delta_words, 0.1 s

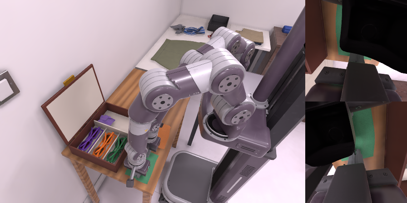R 14 798 453, -4 100 -7, -91 -1 40, 4. L -24 798 355, 2 100 6, 92 0 -39, 4. Base. Camera 813, 4 70 71, 100 -5 0

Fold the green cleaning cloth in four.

R right 1 down 4 close 4 L right 1 down 2 tipaway 0 close 4 B500500500
